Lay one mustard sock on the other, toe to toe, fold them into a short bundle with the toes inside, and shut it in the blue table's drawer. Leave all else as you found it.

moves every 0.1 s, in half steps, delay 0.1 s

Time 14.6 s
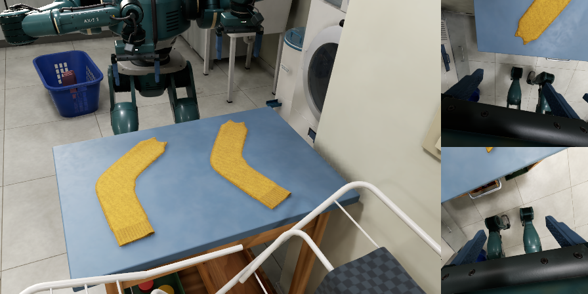C537 R444640516500600501404500472110e371595501 L521620524500600501404500472110e568576582

hold
B500499503
B500497511
B501493523
B501490535
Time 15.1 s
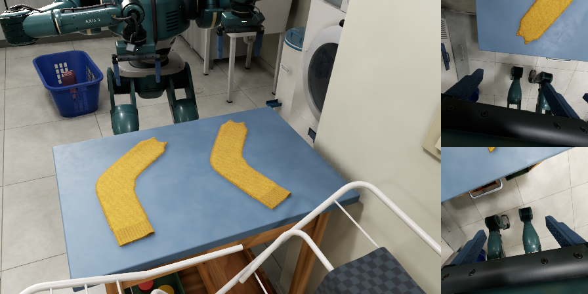C537 R445640516500600501405500469110e373595498 L522620527500600500405500469110e567576586

B501487545
B502485553
B502482561
B503481567
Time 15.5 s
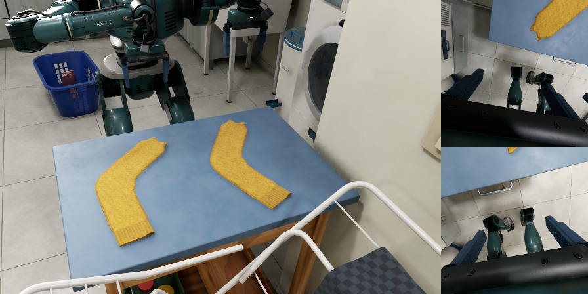C537 R452640515500600501410500456110e381595489 L527620536500600500410500456110e564576599

B503480572
B503479575
B503478577
B503478577
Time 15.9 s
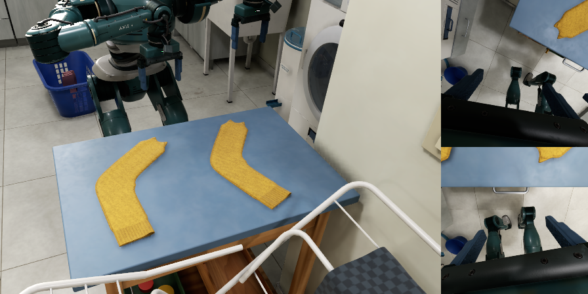C537 R465640516499600500424500435110e405595472 L531620555499600500424500435110e550576628

B503479574
B503480570
B502481565
B502483557
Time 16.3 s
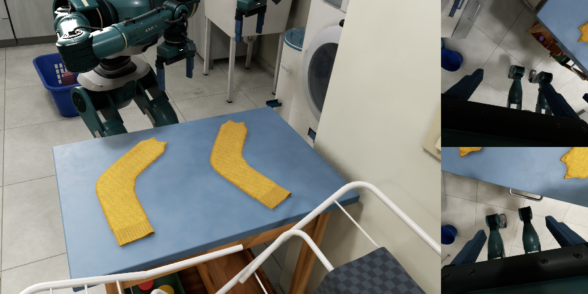C537 R475640519499600500440500420110e426595463 L532620572499600500440500420110e534576647

B502486550
B501489540
B500492529
B500495518
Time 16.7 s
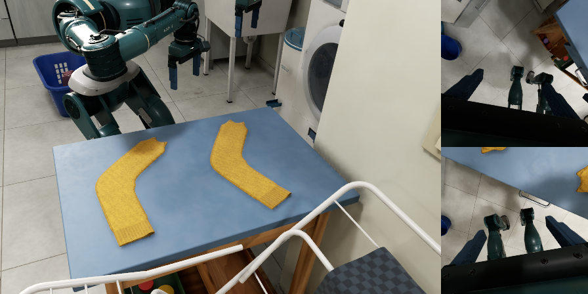C537 R480640522499600500451500413110e439595460 L530620582499600500451500413110e523576656

hold
hold
hold
hold
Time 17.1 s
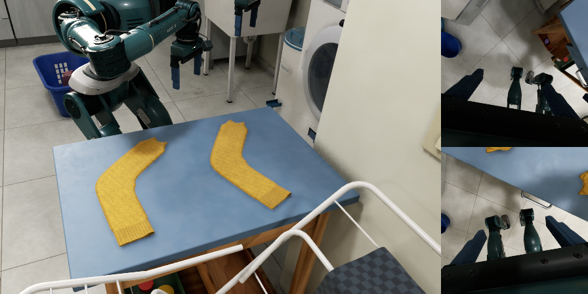C537 R481640523499600500452500412110e441595460 L530620583499600500452500412110e522576657

R500502500 L500502500
R500510500e500510500 L500510500e500510500
R500526500e500526500 L500526500e500526500
R500538500e500538500 L500538500e500538500
R500542500e500542500 L500542500e500542500
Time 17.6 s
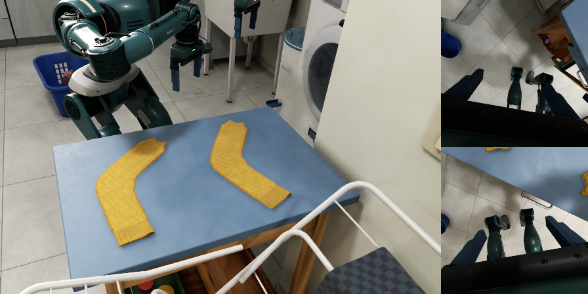C537 R481644523499600500452500412110e441600460 L530624583499600500452500412110e522581657

R500534500e500536500 L500534500e500536500
R500518500e500520500 L500520500e500522500
hold
R500500500
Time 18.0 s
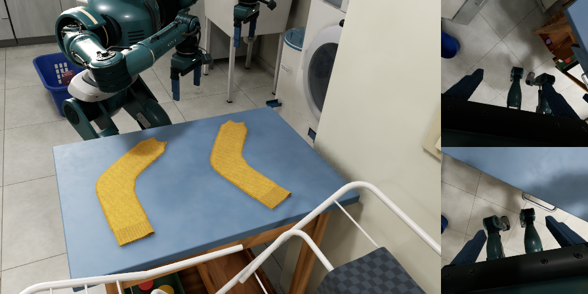C537 R481650523499600500452500412110e441605460 L530630583499600500452500412110e522586657

hold
hold
R499502496500500500493 L499500496500502500493
R496502474498504498500 L489504478496508499500
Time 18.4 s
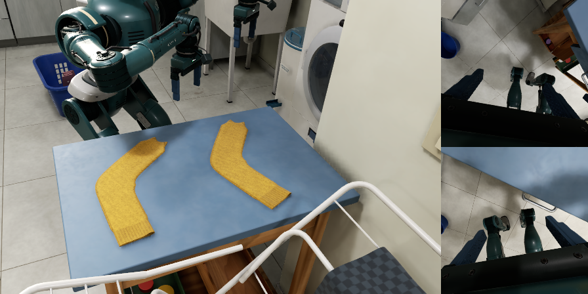C537 R481650523499600500452500412110e441605460 L530630583499600500452500412110e522586657

R495502448495506495483 L476510454491516498485
R492504426492508492500 L464516432489524496500
R491504412492510492485 L459518417485530495485
R489504404492512492500 L456520411483532496500e515494446
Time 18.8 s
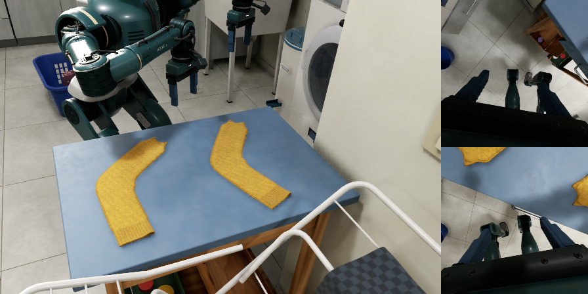C537 R479651510504600496447498415086e432606456 L524632571501600493440495420087e524586652

R489504404490512492485 L456518411483532496485e512492442
R489504404490512492500 L456518411485532495500
R489504404490512490485 L456518411485532495485
R489504404490512490500 L456518413483532496500
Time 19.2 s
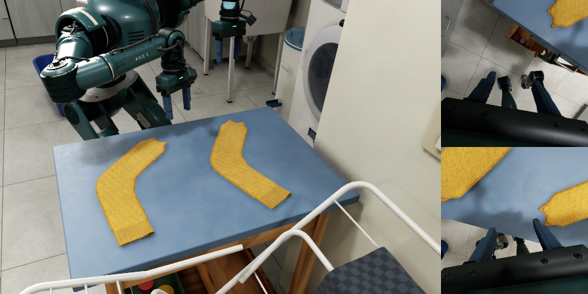C537 R477652489510599489440497420063e415608450 L514637552501598481422489439063e527585638

R489504404490512492486 L454518412482532494485
R489502402490512492500 L454518412482532494500e503506432
R489502402490512490491 L454518412483532496491e499506431
R487504405490512490500 L456518413483530496500
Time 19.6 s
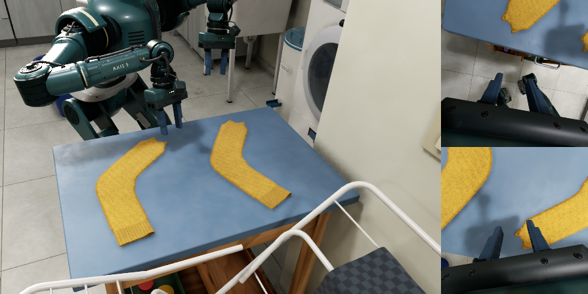C537 R474652465516597480431496427038e396610449 L502641530498595467408486465038e529587619

R487504405490512492500 L456518411483530496500
R489502404490512492500 L454516412483532496500
R489502406490510490500 L454518414483532496500e489522431
R487504406490510490500 L456518413483532496500e485524432
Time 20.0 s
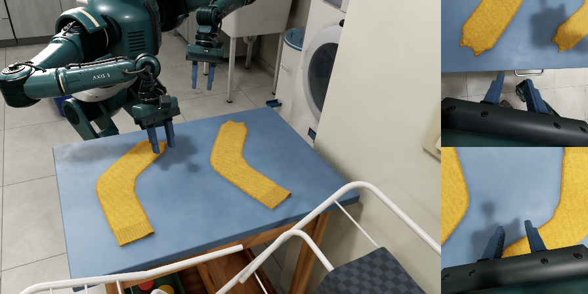C537 R472653444520594471425496434038e387612450 L491645511492590457402486490038e527592603

R487504405490512492500 L454518414483532496500e481526433
R489504404490512492500 L454518414483530496500
R487502405490512490500 L454518414484530493500
R487502406490512490500 L454518414484532493500
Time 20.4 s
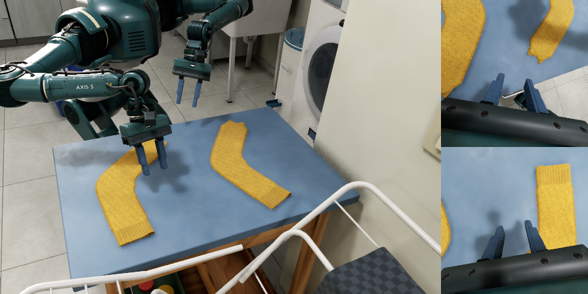C537 R470654425523590464420497440038e383613450 L482649494484585450401489512038e524596592

R487502405490512490500 L454518414483532496500
R489502406490512490500e496498499 L456516413483530496500
R488502410492512492500e502496498 L457516417485530495500
R490500426492508493500e503500497 L464514432487526495500
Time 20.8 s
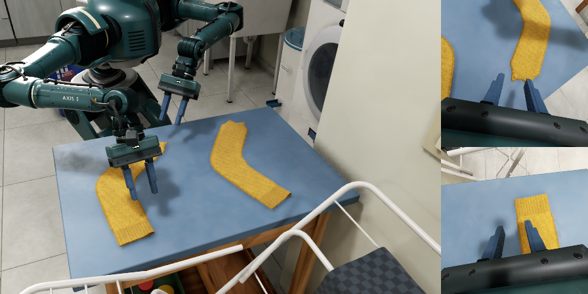C537 R466655402526585455414499449038e381613451 L469653473473579445408496539038e513608573

R494500446492506493500e503502497 L475512450489518496500
R498498472e503500497 L488504474
L498502492498502500500
L502500500498500500500
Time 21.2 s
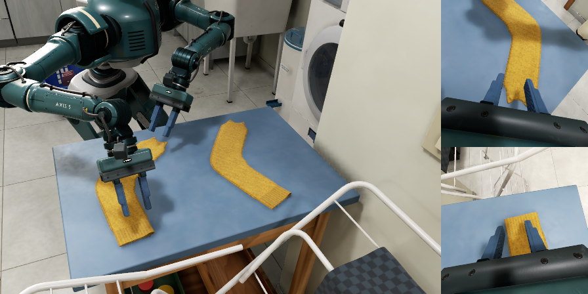C537 R465655394527583451413500452038e382613451 L466655466470577444412500547038e508611569

hold
hold
hold
L502500500
R504510499 L502510500
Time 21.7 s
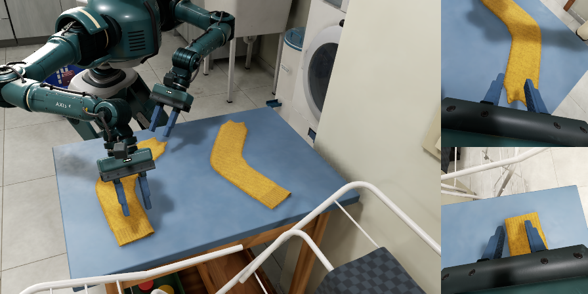C537 R465655394527583451413500452038e382613451 L466655466470576443412500547038e508611569

R506526499 L500526498
R508538498 L497540497
R510542498 L497544495
R510544498 L497544497
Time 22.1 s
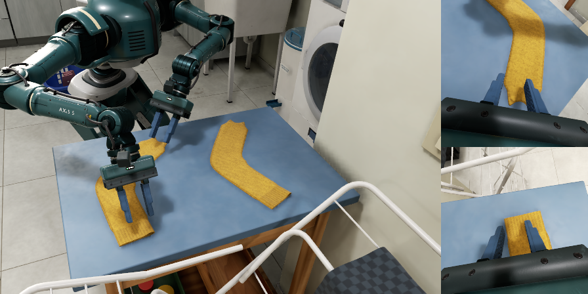C537 R467661394527583451412500452038e383614451 L466661466470576443412500547038e508614568

R510540498500498500500 L498540498e495516495
R506528499 L498528498500498500500e498506498
Re502496498 L500512498
L500512498
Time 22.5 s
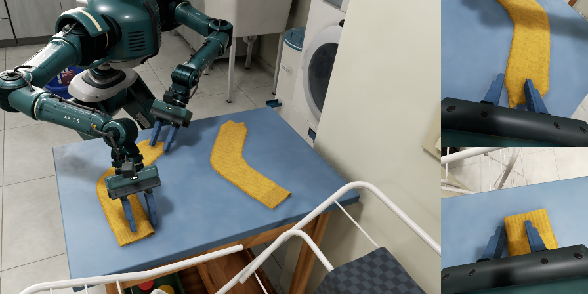C537 R468666393527582450413500451038e385615450 L465667465470576442411500546038e507618568

R500514502502500502462 L500512498502500500490
L500512500502500498490
L500512500502500498490
R502514500504500499500 L504512499502500498490
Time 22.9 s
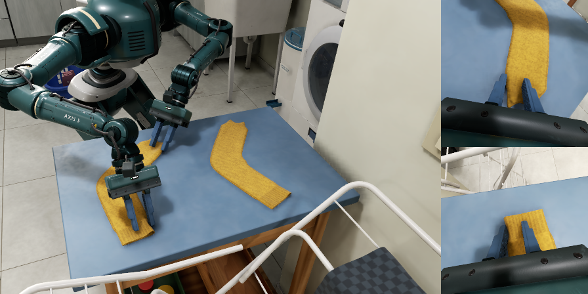C537 R468666393527582450413499451018e385615450 L465667466470576442411500546028e507618568

L503512497502500498490
L505512497503500497490
L506512499503500497491
L506512499502500498495
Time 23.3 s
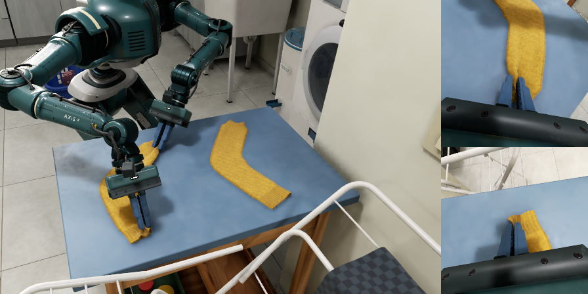C537 R469666393528582450413500451003e385615450 L465667465469576442412500547009e507618568

hold
L504512499
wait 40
R502504502 L508500500
R509482504 L513478503
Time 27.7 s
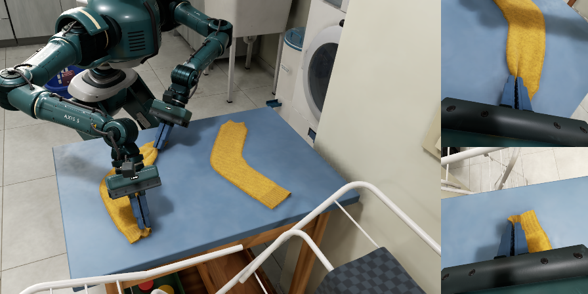C537 R469666393528582450413500451003e385615450 L465667465470576442412500547003e507618568

R518454506 L517452504
R523432509 L520432508
R521434510 L521434510
R518446506 L518446506
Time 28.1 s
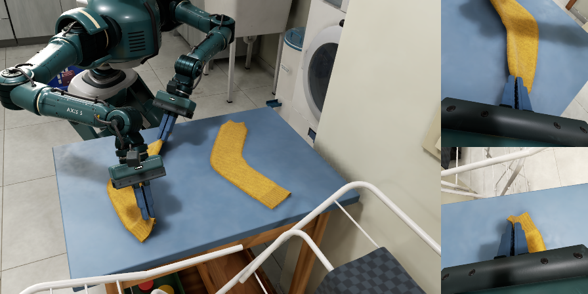C537 R472656395527583451413500451003e388612449 L469656467470576443412501547003e510612570

R511464504 L511464504
R504484501
hold
hold
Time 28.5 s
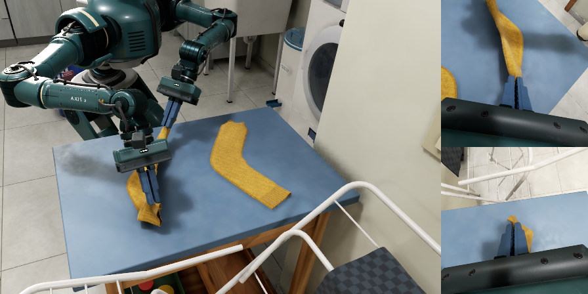C537 R474649396527583451413500451003e389612449 L471649467470576443412500547003e510610571

hold
L500500500
hold
R513502505500498500500 L507500505500498500500
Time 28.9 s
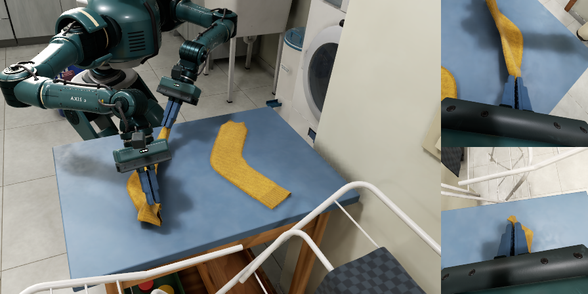C537 R474649396527583451413500451003e389612449 L471649467470576443412500547003e510610571

R538500516500496500500 L524500515500494500500e516490517
R564500531500492500500 L543500527500490500500e530488534
R585498541500488500500 L555500537500488500500e536490541
R596500546500486500500 L561500542500488502500
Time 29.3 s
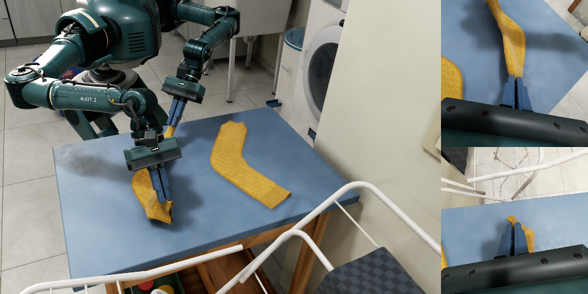C537 R482649399529583452415500448003e395612449 L476649471473577442410501543003e514608575

R601502547500486500500 L564500541500486502500
R601500547500484498500 L564498541500486500500
R599498548500484498500e581490513 L562500541500486500500
R599500548500486500500 L564502541500486500500
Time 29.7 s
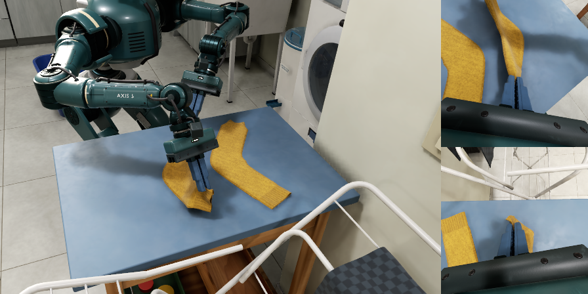C537 R504649409534583456421500439003e412612449 L490649480478576439406500533003e522607586

R599500548500486500500 L565502543502486500500
R596508544500486500500 L564506541502488500500e521494549
R590516537500490498500 L567514532500490500500
R582528529500494498500 L567528526500494500500
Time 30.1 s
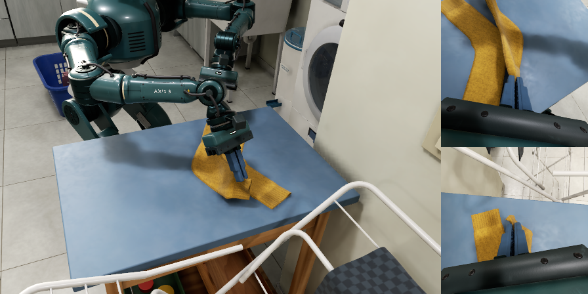C537 R528650420538583460428500430003e435611457 L506650490485576437403500522003e529607599

R575540522 L568542520
R565544516498498500500 L563544515500498500500
R552544513 L554542513
R543540511 L545538510
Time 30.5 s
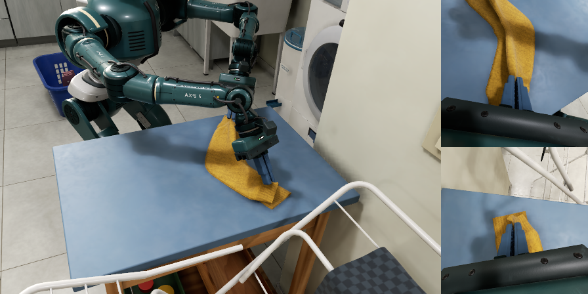C537 R544659425539583461430500429003e451615467 L521659494487576437402500520003e531615604

R537536508 L537536510
R528526506500500500537 L526528508500500500527
R513514503 L513514503
hold
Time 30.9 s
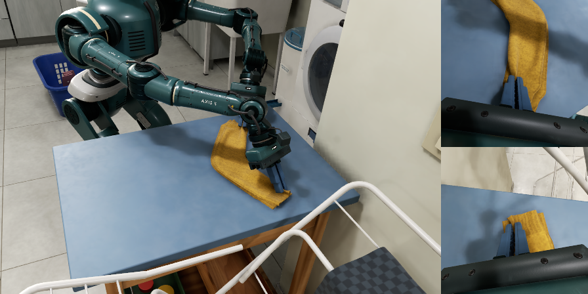C537 R551665427539583461430500429014e460617476 L528666496487576437402499520009e531619606

hold
L500500500
hold
R495490503500500500517 L498488502500500500506
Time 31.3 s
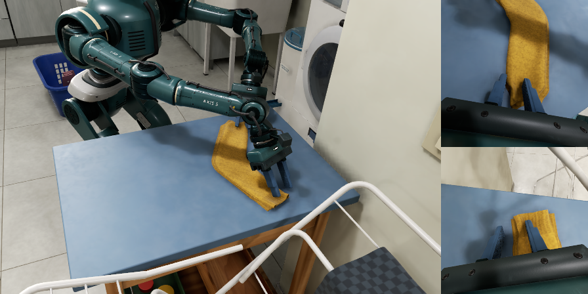C537 R551665427539583461430500429040e460617476 L528666495487576437402500520030e531619605

R487468513 L493464506e504472507
R476452532502498502500 L480454521493504497500
R469454562504492507500e455470455 L455468545484514493500
R466468585507484515500e462472467 L438490563475520491500
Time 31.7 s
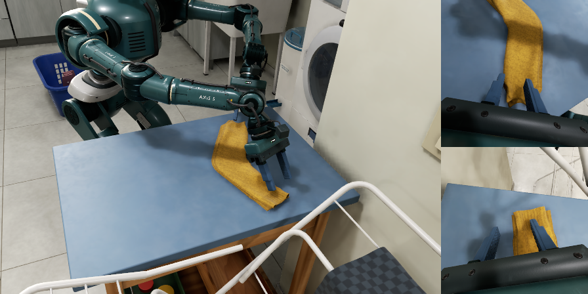C537 R547658432539584462431499428057e451613467 L524659499486574434403502523036e533614613

R467488600511480520500e482484484 L430504571474522492500
R468504607511478524500e493490495 L430512571474522492500
R470504607511476524500 L431510569474522492500
R469504609511476524500 L430514565474522492500
